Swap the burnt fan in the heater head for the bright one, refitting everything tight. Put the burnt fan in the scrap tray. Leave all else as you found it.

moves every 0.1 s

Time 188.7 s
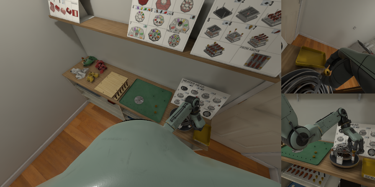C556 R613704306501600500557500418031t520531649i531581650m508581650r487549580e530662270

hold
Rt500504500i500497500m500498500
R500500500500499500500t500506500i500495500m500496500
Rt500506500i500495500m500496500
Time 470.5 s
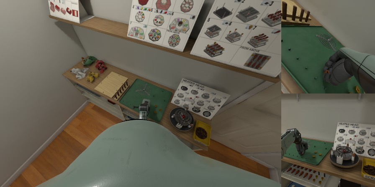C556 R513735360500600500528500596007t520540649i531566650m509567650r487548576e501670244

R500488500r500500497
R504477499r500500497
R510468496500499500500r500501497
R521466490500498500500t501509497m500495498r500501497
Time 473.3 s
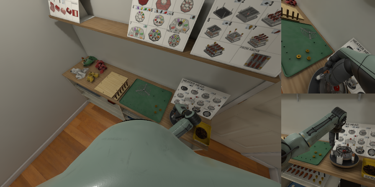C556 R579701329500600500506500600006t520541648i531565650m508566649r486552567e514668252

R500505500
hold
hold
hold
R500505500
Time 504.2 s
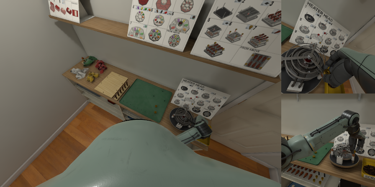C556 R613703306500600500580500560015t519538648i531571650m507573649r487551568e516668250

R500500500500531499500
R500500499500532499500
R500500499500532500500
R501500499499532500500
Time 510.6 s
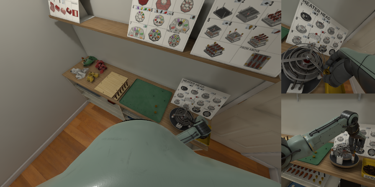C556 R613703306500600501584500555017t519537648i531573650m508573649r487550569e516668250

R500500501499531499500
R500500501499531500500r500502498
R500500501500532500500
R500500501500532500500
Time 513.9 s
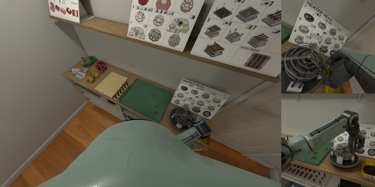C556 R613703306501600499573500568031t519531649i531581650m508581650r487549579e517668250

R500500500501467501500
R501500500501466501500
R501500500500465501500
R500500500500464501500
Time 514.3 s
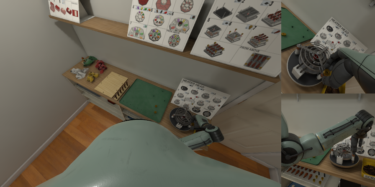C556 R613703306501600500529500596031t519531649i531581650m508581650r487549579e527666251

R500500500500464501500
R500500499500464501500
R500499500500465501500
R500499500500470501500
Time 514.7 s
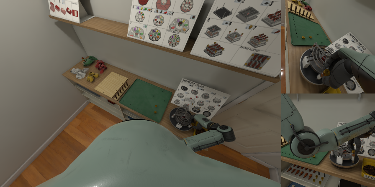C556 R613703306501600501476500597031t519531649i531581650m508581650r487549579e542661254

R500499500500477501500
R500499500500487501500
hold
hold
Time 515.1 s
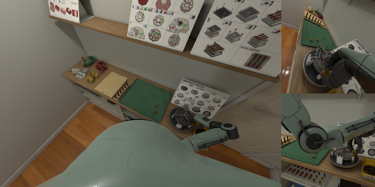C556 R613703306500600501460499592031t519531649i531581650m508581650r487549579e548657256

R499500499499500500500
hold
Rt500504500i500496500m500497500
Rt500506500i500494500m500495500
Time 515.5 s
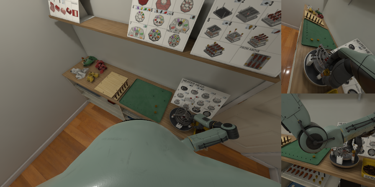C556 R613703306500600500460500592027t519533649i531579650m508579650r487549579e548657256

Ri500494500
Rt500505500i500494500m500495500
R500500500500501500500t500505500i500494500m500495500
Rt501500500i500499500m500495500
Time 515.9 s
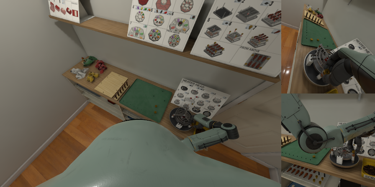C556 R613703306500600500461500592018t519537649i531573651m508574650r487549579e548657256

Rt501505498i499497499m500499499
Rt501511497i499495498m500497498r500500497
R500500500500506500500t501516495i499493497m500495497r500500496
R500500500500515500500
R500500500500523500500i499492498m499494498r500500497
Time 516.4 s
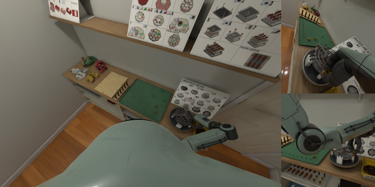C556 R613703306500600500471500596016t519538648i531573650m508574649r487549576e545659255

R499500501500530500500t502514496r500500497
R499500501500535499500i498492498r500500497
R500500501500536499500m500495498r500501497
R500500501501536499500r500501497
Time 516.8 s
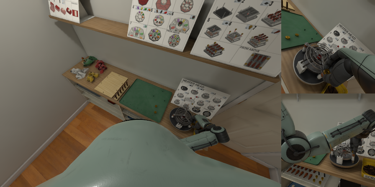C556 R613703306500600500521501598015t519538648i531572650m507573649r487549572e532665252

R500500501500536499500
R500500500500535499500r500501497
R500500500500534499500
R500500500500533500500
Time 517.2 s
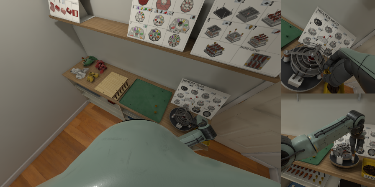C556 R613703306500600500568500573015t519538648i531572650m508573649r487550569e519668250

R500500500500532500500r500501499
R501500500500531499500
R500500500499531499500
R500500500499531500500
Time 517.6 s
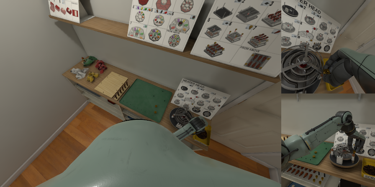C556 R613703306500600500594500533015t519538648i531572650m508573649r487551568e514669250

R501500500500532500500
R501500500500532500500
R500500500500533500500
R501500500499535500500
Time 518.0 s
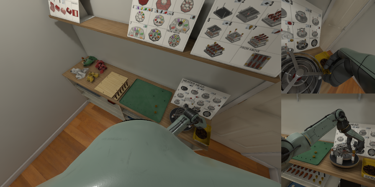C556 R613703306500600501599500485015t519538648i531572650m508573649r487551568e516668255

R501500500499536501500
R501500500500536501500
R501500499500533500500
R500500499499527501500
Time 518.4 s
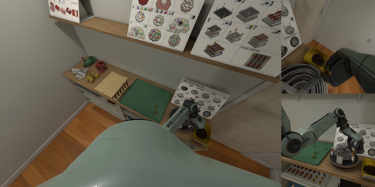C556 R613703306501600501578500437015t519538648i531572650m508573649r487551568e524665264

R500500499499518501500
R500500499500508501500
R500500499
hold
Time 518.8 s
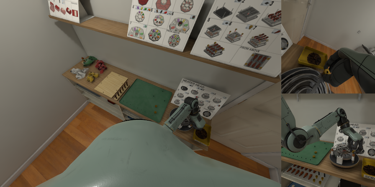C556 R613703306501600500566500425015t519538648i531572650m508573649r487551568e528663268

hold
Rt501507498i499496498m500498499
R500500499500498500500t499500500i500499500m500499500
R500500499500490500500t500499500i500501500m500501500
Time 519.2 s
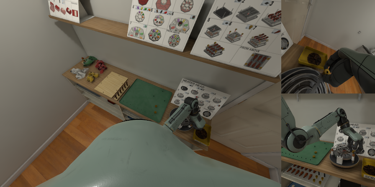C556 R613703306501600500568500427017t519537649i531573650m508573649r487551568e528663268

R500500499500481500500
R499500500500473500500t500500499i500501500m500502500
R500500500500467500500i500502500m500502500
R500500499500464500500t500496500i500506500m500505500r500500501
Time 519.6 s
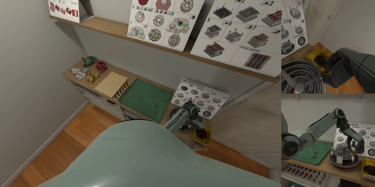C556 R613703306500600499593500462021t519535648i531575650m508575649r487551568e521666260

R500500499500464500500t500494500i500508500m500507500r500498505
R500500500501465500500i500506500m500505500r500499506
R500500500501466500500t500499500r500499506
R500500500501467499500r500499506
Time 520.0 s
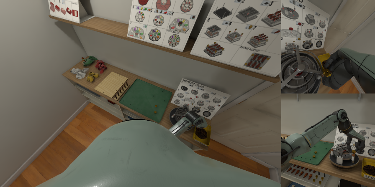C556 R613703306500600499599500514032t519530648i531581650m508581649r487550575e515668253

R500500500501468499500r500499505
R499500500501468500500m501500500r500499504
R500500500501468500500
R501500500501468500500
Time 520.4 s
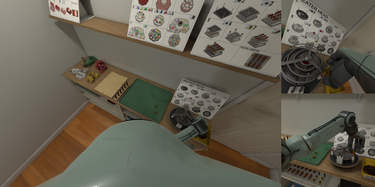C556 R613703306501600500581500559031t519531648i531582650m508581649r487548579e515668250

R500500500500468501500
R500500500500468501500
R500500500501466501500
R500500499501464501500
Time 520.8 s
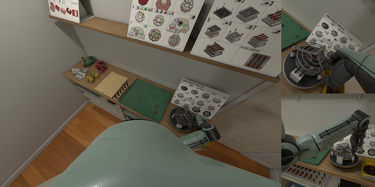C556 R613703306500600500541500591031t519531648i531582650m509581649r487548579e524667250

R500500499500464501500
R500500500500464501500
R500499501500464501500
R501499500500465501500
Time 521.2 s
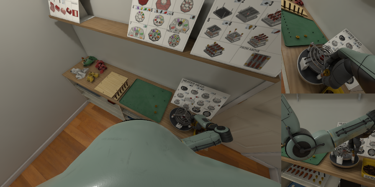C556 R613703306501600500488500599031t519531648i531582650m509581649r487548579e538662253

R500499500500470501500
R500499500500477501500
R499499500500487501500
hold
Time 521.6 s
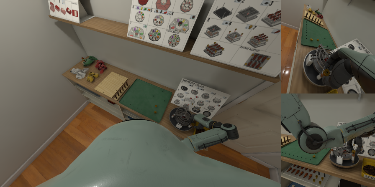C556 R613703306500600501460499592031t519531648i531582650m509581649r487548579e548657256

hold
R500500500499500500500
hold
hold
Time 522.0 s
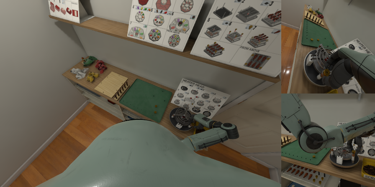C556 R613703306500600500460500592031t519531648i531582650m509581649r487548579e548657256

Rt500501500i499497499m500499500
Rt500504500i499494499m500496500
R499500500500501500500i500495500
Rt500504500i500497500m500496500
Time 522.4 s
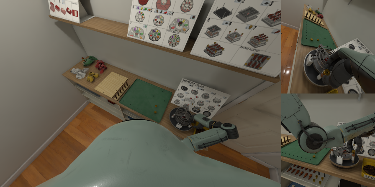C556 R613703306500600500461500592024t519534648i531576650m509577649r487548579e548657256

R500500500t500504500i500496500m500496500
Rt500499500i500496500m500496500
Ri500496500m500496500
R500500500500502500500i500501500m500499500
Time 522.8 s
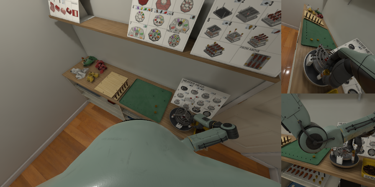C556 R613703306500600500461500592021t519533649i531573650m509574650r487548579e548657256

R500500500500510500500t501507499i500499499m499499499
R500500499500519500500t501512497i499496498m499497498r500500497
R499500499500527500500t502516496i499494498m499494497r500500496
R499500500500533499500t502513497m500494498
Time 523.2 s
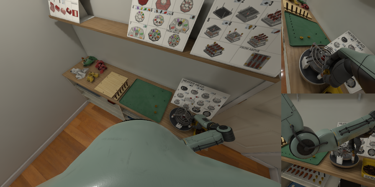C556 R613703306499600500493500600017t519538648i531573649m508573649r487549576e541661254

R499500500500536499500r500500497
R499500501501537499500i499494499r500500497
R500500501501536499500r500500497
R500500500500536500500r500501497
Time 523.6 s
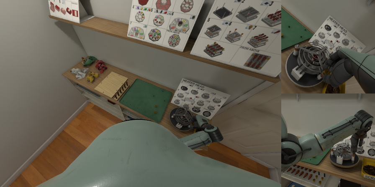C556 R613703306500600500546500589016t518538648i531572650m508573649r487549573e526666251

R500500500500535500500i499495498r500501497
R500500501500533499500
R500500501499532499500r500501497
R500500500499532499500
